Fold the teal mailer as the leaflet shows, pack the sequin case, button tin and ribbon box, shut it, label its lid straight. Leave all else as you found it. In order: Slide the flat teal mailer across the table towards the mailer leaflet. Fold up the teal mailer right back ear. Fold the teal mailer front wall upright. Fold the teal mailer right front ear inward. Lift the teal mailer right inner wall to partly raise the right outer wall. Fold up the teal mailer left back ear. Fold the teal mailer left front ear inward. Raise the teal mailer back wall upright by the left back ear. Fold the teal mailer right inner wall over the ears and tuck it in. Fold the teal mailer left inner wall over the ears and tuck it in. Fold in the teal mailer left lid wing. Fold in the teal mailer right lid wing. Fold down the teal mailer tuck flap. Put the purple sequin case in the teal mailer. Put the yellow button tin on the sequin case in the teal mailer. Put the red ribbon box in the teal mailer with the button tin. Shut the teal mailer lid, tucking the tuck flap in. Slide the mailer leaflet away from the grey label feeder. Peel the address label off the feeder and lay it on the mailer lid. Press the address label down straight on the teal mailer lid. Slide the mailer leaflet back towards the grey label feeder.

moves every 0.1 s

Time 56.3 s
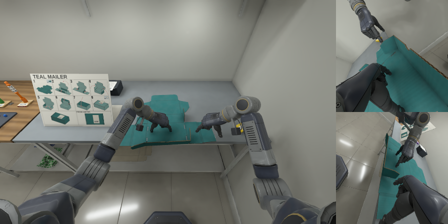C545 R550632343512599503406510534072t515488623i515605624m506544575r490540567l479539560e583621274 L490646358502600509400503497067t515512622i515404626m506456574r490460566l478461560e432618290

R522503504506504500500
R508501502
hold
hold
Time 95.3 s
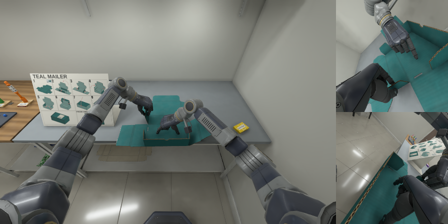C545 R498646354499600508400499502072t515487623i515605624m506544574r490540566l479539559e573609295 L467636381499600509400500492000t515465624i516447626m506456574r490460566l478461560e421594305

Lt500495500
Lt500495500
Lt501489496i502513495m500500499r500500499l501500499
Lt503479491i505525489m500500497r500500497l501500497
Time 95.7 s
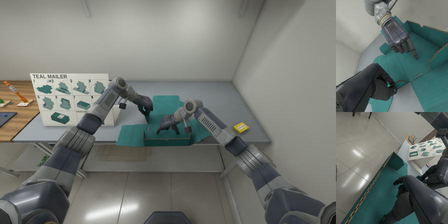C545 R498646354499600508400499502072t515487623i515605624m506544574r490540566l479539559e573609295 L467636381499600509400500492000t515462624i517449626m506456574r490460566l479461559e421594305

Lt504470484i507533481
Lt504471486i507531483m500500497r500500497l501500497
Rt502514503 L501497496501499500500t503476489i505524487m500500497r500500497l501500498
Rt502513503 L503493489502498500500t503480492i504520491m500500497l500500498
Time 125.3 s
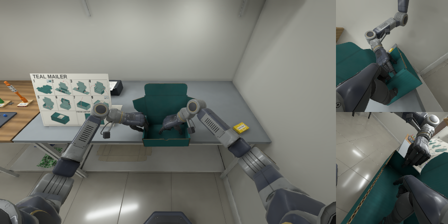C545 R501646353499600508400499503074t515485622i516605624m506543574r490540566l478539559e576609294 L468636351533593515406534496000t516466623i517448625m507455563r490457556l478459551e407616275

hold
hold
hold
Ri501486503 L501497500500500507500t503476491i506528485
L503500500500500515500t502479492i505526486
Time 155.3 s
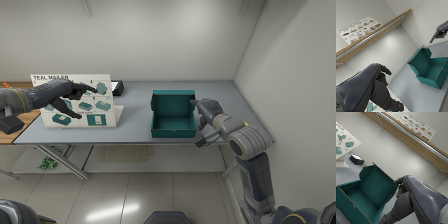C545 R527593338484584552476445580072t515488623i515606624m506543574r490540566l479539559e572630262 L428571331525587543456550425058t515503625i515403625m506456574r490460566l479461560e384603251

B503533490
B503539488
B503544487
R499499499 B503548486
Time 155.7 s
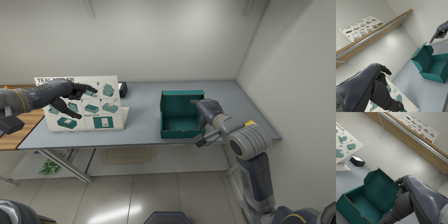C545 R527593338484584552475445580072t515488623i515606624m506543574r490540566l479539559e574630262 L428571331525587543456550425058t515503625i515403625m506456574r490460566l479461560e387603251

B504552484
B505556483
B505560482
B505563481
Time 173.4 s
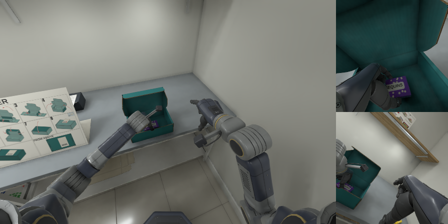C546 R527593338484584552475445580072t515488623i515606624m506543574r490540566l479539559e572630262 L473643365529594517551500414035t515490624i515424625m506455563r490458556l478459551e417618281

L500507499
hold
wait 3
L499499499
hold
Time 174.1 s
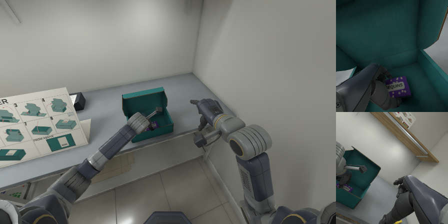C546 R527593338484584552475445580072t515488623i515606624m506543574r490540566l479539559e572630262 L472645365529594517551500414035t515490624i515424625m506455563r490458556l478459551e417619280

L499499500
hold
hold
hold
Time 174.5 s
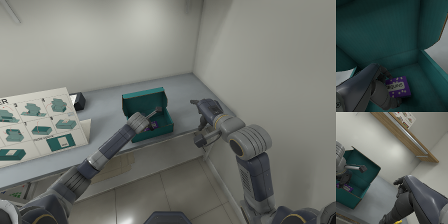C546 R527593338484584552475445580072t515488623i515606624m506543574r490540566l479539559e572630262 L472645365529594517551500414035t515490624i515424625m506455563r490458556l478459551e417619280

R511510515499497493500t500508502i500492502 Lt500492500i501507499
R522521532498495487500t500512502i500488502 Lt501500500i500501500
R527525538498494485500t500508501i500491501 Lt500501500i500498500
R527525537498494484500t500504500i500495500 L500499499t500502500i500497500
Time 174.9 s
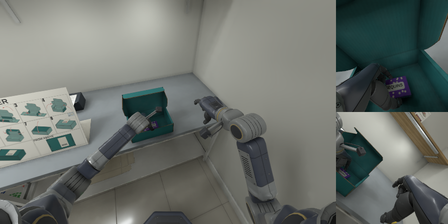C546 R535601349494587549462453580056t515498625i515595626m506543574r490540566l479539559e576628263 L472645365529594517551500414038t516492624i515423625m506455563r490458556l478459551e417619280

R526525537498494484500t500502500 L500494499t500503500i500496500
R525525536499494484500t500505501i500494501 L500488498t500507500i500490500m500501503r500501502l500501501
R526525536499494485500t500502500i499500500e517486513 L500477498t500510500i500486500m500501507r500503503l501503503
R526525537498494485500t500503500i500496500 L501467497t500506500m500502507r500501506l501502505
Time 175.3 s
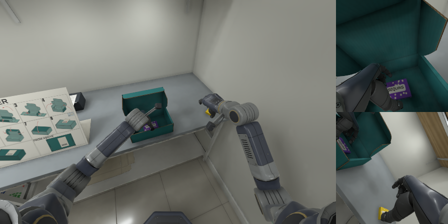C546 R549614368513588546443468576051t515501625i515591626m506543574r490540566l479539559e584623268 L472637365529594517552500414052t515500625i515410625m507456567r490460559l479461553e417617282

R526525537498495484500t500508500i500491500m500500497r500500497l501501498 L503462494i500494500m500500506r500501504e497486516
R525525537499495484500t500499500i500502500m500501500r500500501l501500500 L504463488m500500505r500500503e497486515
R524525536499494484500m500500501r500500501l500500501 L507472477r500500502l500500502e499494507
R525525536498494484500t500495499 L511482466r500500502e502501500
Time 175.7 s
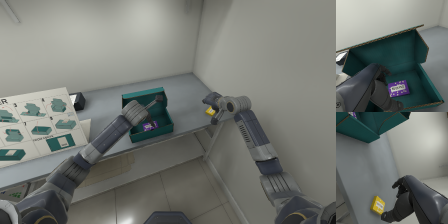C546 R560624383528584545433484572050t515502625i515591626m506544574r490540566l479539559e589616276 L474624359529594518552500414055t515501625i515406625m506457573r490460563l479461556e416613287

R525525536498494485500 L513488460m500500501r500500502l500500502e504505497
R523523534499494486500 L513490461r500500502e506505498
R513514521500496491500 L508495476r500500502l500500502
R503504506 L502499491
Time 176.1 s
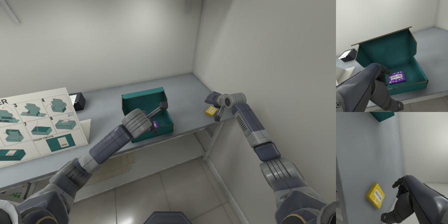C546 R570633397541579546426499567053t515500624i515593626m506543574r490540566l478539560e590608284 L479620345529594518552500414055t515501625i515406625m506457574r490460566l478461559e417615286

L500500498
hold
hold
hold
R498499499
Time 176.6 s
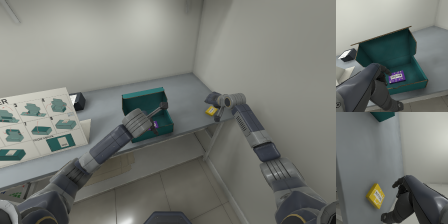C546 R570633396541579546426499567053t515500624i515593626m506543574r490540566l478539560e590608284 L479620345529594517551500414055t515501625i515406625m506457574r490460566l478461559e418615286

R497499499
hold
hold
hold
R500513500t500506500i500497499
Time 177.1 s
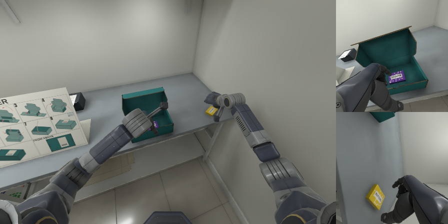C546 R569633397541579546426499567053t515500624i515593626m506543574r490540566l478539560e590608285 L479620345529594517551500414055t515501625i515406625m506457574r490460566l478461559e418615286

R500525501500499499500
R499527501t500506500i500496500
R499522500500500500500t500505500i500494500
R499514499t500505500i500494500
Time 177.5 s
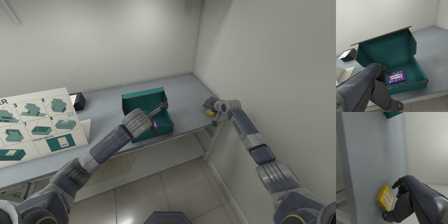C546 R569644397541579546425500566043t515507624i515588625m506543574r490540566l478539560e587611283 L479620345529594517551500414055t515501625i515406625m506457574r490460566l478461559e418615286

R500507498t500505500i500495500
Rt500504500i500494500
R500500499t500504500i500494500
Ri500495500
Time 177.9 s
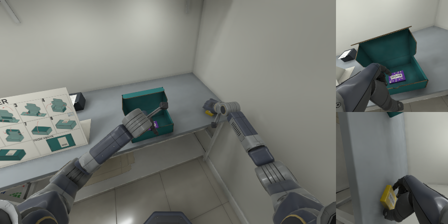C546 R569646397541579546425500566035t514512624i515580625m506543574r490540566l478539560e587612283 L479620345529594517551500414055t515501625i515406625m506457574r490460566l478461559e418615286

Rt501504500i500495500
Ri500495500
Rt501504500i500495500
Rt501502500i501498500
Rt501508499i501493499m500500498r500500498l501500499
Rt502513498i502488498m500500497r500500497l501500497
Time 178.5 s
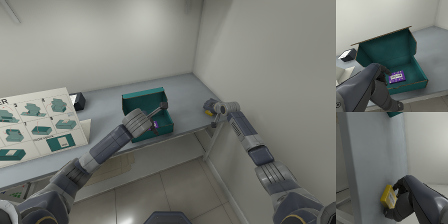C546 R569646397541579546425500566030t514514624i515576625m506543574r490540566l479539560e587612283 L479620345529594517551500414055t515501625i515406625m506457574r490460566l478461559e418615286

Rt502514498i502486497m500500497
Rt501515498i501485497m500500497r500500497l501500497
R500498499m500500497r500500497l501500497
R500491499m500500497
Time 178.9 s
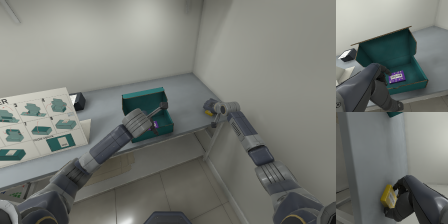C546 R569646397541579546425500566029t514516624i514575625m506543570r490540562l479539556e587612283 L479620345529594517551500414055t515501625i515406625m506457574r490460566l478461559e418615286

R500481499i502485498m500500497r500500497l500500498
R500471499m500500497l500500498
R499467499
R499477499m500500497r500501498l500501498
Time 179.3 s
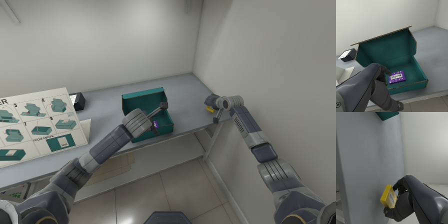C546 R569637397541579546425500566029t514515624i515575625m506543566r490540559l479539553e589609285 L479620345529594517551500414055t515501625i515406625m506457574r490460566l478461559e418615286

hold
hold
Rm500501498r499501498l500501499
B500500501
B497497509
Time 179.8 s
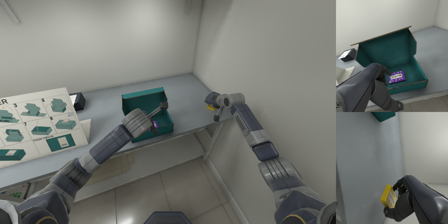C546 R569634397541579546425500566029t514515624i515575625m506544563r490541557l478541551e589608285 L479620345529594517551500414055t515501625i515406625m506457574r490460566l478461559e418615286

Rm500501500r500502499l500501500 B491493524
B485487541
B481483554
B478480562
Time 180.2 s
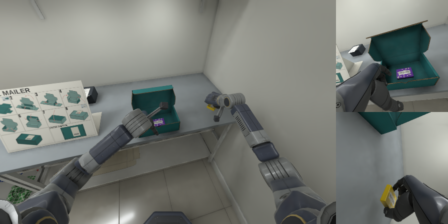C546 R569633397541579546425500566030t514515624i515575625m506545563r490543556l478542551e589609284 L479620345529594517551500414055t515501625i515406625m506457574r490460566l478461559e418615285

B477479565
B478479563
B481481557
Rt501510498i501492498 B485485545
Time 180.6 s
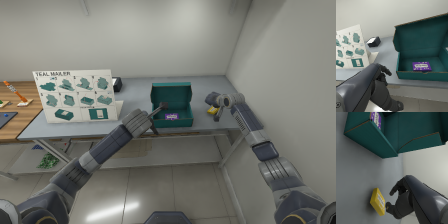C545 R569633397541579546425500566009t515529622i516561623m506545563r490543556l478542551e589608286 L479620345529594517551500414055t515501625i515406625m506457574r490460566l478461559e418615286

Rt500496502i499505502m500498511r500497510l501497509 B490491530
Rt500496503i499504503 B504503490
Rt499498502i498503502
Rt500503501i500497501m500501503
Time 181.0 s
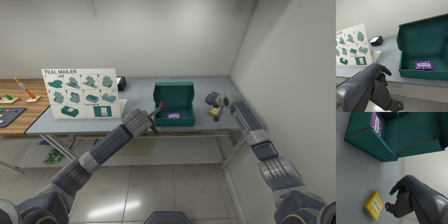C545 R569634398541579546425500567011t515527624i515564625m506543573r490540565l479539559e588608286 L479620346529594517551500414055t515501625i515406625m506457574r490460566l478461559e417615287

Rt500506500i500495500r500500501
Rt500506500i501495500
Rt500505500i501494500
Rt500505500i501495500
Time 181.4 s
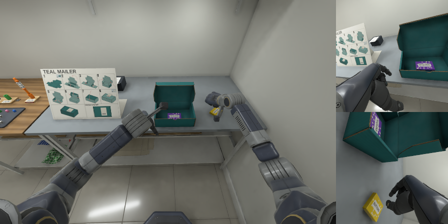C545 R569633397541579546425500566003t515533624i516559626m506544574r490540566l479539560e589609285 L479620345529594517551500414055t515501625i515406625m506457574r490460566l478461559e418615286

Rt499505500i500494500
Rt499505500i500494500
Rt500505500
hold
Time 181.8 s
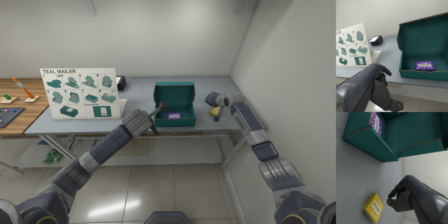C546 R569634397541579546425500566000t515539625i516552626m506544574r490540566l479539560e589608285 L479620345529594517551500414055t515501625i515406625m506457574r490460566l478461559e418615286

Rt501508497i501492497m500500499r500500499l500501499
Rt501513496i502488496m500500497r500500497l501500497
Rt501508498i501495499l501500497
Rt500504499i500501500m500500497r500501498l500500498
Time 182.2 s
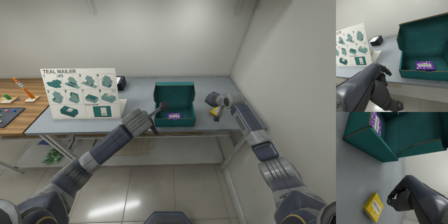C546 R569634397541579546425500566000t514540625i517550625m506544571r490540563l479539557e589608285 L479620345529594517551500414055t515501625i515406625m506457574r490460566l478461559e418615286

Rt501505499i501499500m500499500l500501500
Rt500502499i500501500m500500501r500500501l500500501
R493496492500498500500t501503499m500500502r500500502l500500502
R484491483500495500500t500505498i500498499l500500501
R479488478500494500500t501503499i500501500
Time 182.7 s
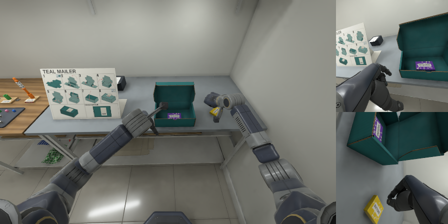C546 R567633395540579547424500565000t515539625i517550625m506544572r490541564l479539558e589610283 L479620345529594517551500414055t515501625i515406625m506457574r490460566l478461559e418615286

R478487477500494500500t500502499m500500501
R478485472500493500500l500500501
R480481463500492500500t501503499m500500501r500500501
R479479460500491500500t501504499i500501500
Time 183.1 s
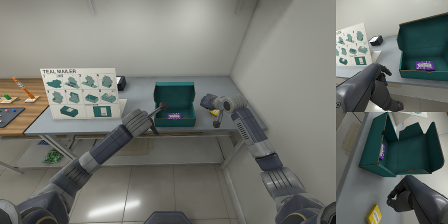C546 R556625381534578552416499555000t514538625i517550625m506544573r490541565l478539559e590614277 L479620345529594517551500414055t515501625i515406625m506457574r490460566l478461559e418615286

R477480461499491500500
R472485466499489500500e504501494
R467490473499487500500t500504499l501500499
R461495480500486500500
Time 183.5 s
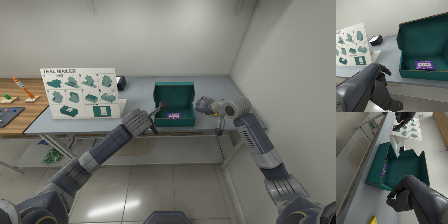C545 R544619367525579557409500540000t515538625i517550625m506544574r490541566l478539559e591615274 L479620345529594517551500414055t515501625i515406625m506457574r490460566l478461559e418615286

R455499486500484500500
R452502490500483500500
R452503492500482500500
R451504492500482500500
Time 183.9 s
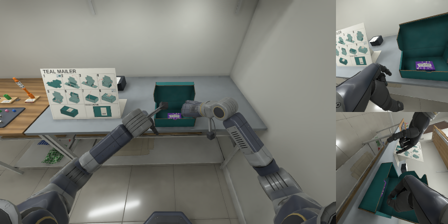C546 R523619363510579561401500516000t514538625i517550625m506544574r490541566l479539559e588614279 L479620345529594517551500414055t515501625i515406625m506457574r490460566l478461559e418615286

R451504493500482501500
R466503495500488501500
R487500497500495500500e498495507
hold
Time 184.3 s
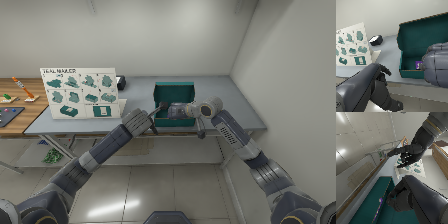C546 R508621361499579562400500498000t514538625i517550625m506544574r490541566l479539559e585612285 L479620345529594517551500414055t515501625i515406625m506457574r490460566l478461559e418615286

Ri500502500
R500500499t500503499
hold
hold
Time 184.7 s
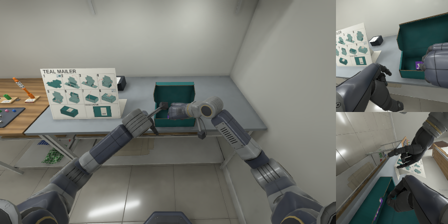C546 R508621361499579562400500498000t514538625i518550625m506544574r490541566l479539559e585612285 L479620345529594517551500414055t515501625i515406625m506457574r490460566l478461559e418615286

hold
Rt501504499i500501500
Rr500500499
hold
Rt500504499
Rm500500499
Ri500502500
hold
hold
Rt500503499
Rm500500501
hold
hold
hold
Rm500500499
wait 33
R520492492498506501500t500501499i500504501
R539485485496512502500t500487501i498518503m500500501
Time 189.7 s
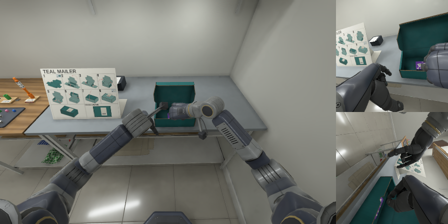C546 R509620360499579561400500499000t514538625i518550625m506544573r490541565l479539558e586613283 L479620345529594517551500414055t515501625i515406625m506457574r490460566l478461559e418615286

R546483484495514502500t500469501i497535503r500500501l500500501
R546486488495514502500t501462500i498539501
R543492499495514502500i499529498m500500501
R540500510495514502500t500487498i499521496e510496494
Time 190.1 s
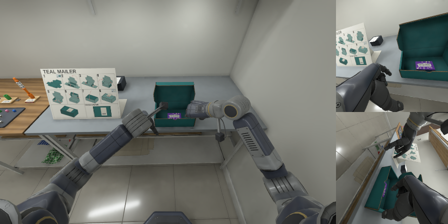C545 R532614355509584554403496522047t515503625i516584629m506544574r490541566l479539559e591614275 L479620345529594517551500414055t515501625i515406625m506457574r490460566l478461559e418615286

R537507522495514502500i499513497
R536512531495514502500
R535515535495514501500
R534516535495514501500i500504498
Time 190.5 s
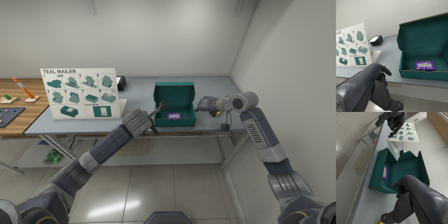C546 R548619367517588544410496543054t514499624i515593627m506544574r490541566l479539559e593612277 L479620345529594517551500414055t515501625i515406625m506457574r490460566l478461559e418615286

R533515535496514502500t501501500i500503498
R534515535496514502500i500503498
R534515535496514502500i500504498
R535515535496514502500i500504498
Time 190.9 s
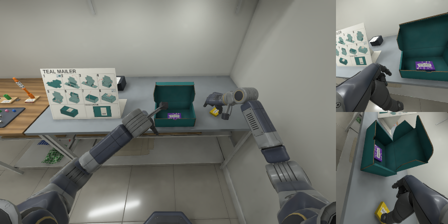C546 R564627383522592533421498561053t515500624i515592627m506544574r490541566l479539559e593607283 L479620345529594517551500414055t515501625i515406625m506457574r490460566l478461559e418615286

R535516535496513501500i500504498e497480522
R532514533496512501500i500504498
R519508520498508501500i500504498
Ri500504498
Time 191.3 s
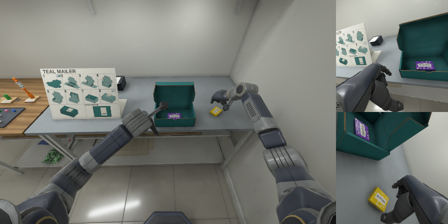C546 R577633395525594522433500574053t515500624i515592627m506544574r490541566l479539559e591599291 L479620345529594517551500414055t515501625i515406625m506457574r490460566l478461559e418615286

Ri500504498
Ri500504498
Ri500504498
Ri500504498
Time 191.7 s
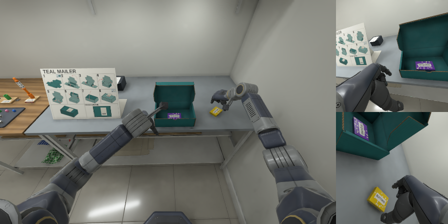C546 R577633396525594523433500574053t515500624i515592627m506544574r490541566l479539559e591600291 L479620345529594517551500414055t515501625i515406625m506457574r490460566l478461559e418615286

Ri500504498
Ri500504498
Ri500504498
R500500499t500505500i500507498
R500511500t500506500i500505498
R499523500t500506500
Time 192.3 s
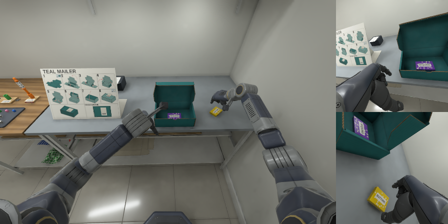C546 R577633396525594523433500574051t515502624i515594627m506544574r490541566l479539559e590600291 L479620345529594517551500414055t515501625i515406625m506457574r490460566l478461559e418615286

R499526499t500506500
R500522499t500506500i500504498
R500515499t500505500i500504498
R499508499t500505500i500508498
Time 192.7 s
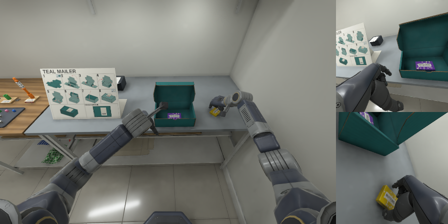C546 R577645396525594523433500574043t515510624i515593627m506544574r490541566l479539559e588604290 L479620345529594517551500414055t515501625i515406625m506457574r490460566l478461559e418615286

hold
Rt500503500
R500500499t500503500i500504499
Rt500503500
hold
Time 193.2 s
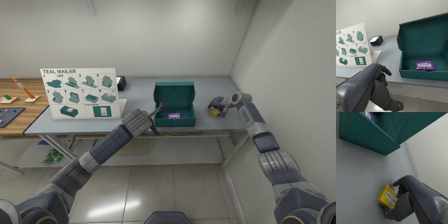C546 R577646396525594523433500574044t515514624i515601625m506544574r490541566l479539559e588604290 L479620345529594517551500414055t515501625i515406625m506457574r490460566l478461559e418615286

Rt500503500
hold
hold
Rt501500500i500498501
Rt501504500i500493502m500500498r500500499l500500499
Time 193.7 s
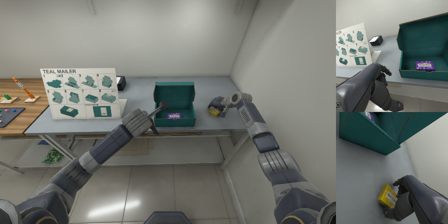C546 R577646396525594523433500574043t514515624i515601625m506544574r490541566l479539559e588604290 L479620345529594517551500414055t515501625i515406625m506457574r490460566l478461559e418615286

Rt501510499i500488503m500500497r500500497l500500497
R499499499t501513498i500486502m500500497l501500497
R499492499m500500497r500500497
R499483499t501507499i501492500m500500497r500500497l501501498
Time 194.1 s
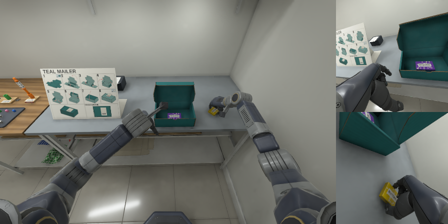C546 R576645396525594523433500574026t515525623i515587628m506544571r490541563l479539556e588604290 L479620345529594517551500414055t515501625i515406625m506457574r490460566l478461559e418615286

R500472499t501506499i501494499m500500497l500500498
R500466498t500507499m500500497r500500497l500500498
R500476498t500508499i500493500m500500497r500500497l500500498
Rt500509499i500491500m500500497l500501498
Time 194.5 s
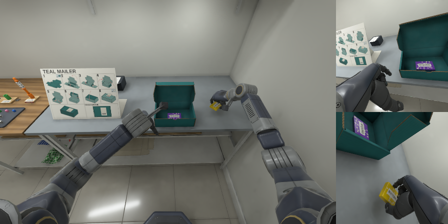C546 R577634396525594523433500574025t515526623i516587627m506544567r490540560l479540554e590600291 L479620345529594517551500414055t515501625i515406625m506457574r490460566l478461559e418615286

Rt501509498m500500497r500501497l500501498
Ri500490499
Rm500501498l500501499
Rt500510498r499501499l500501499
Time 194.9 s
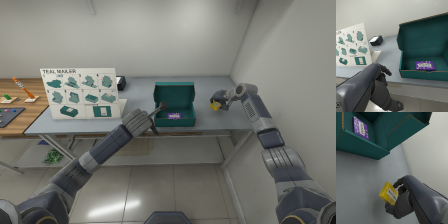C546 R577633396525594523433500574024t516526623i515587626m506544564r491541557l479541552e590600291 L479620345529594517551500414055t515501625i515406625m506457574r490460566l478461559e418615286

R500498499t501511498i501489500
hold
R500498499t501512497i501488499r500501499
hold
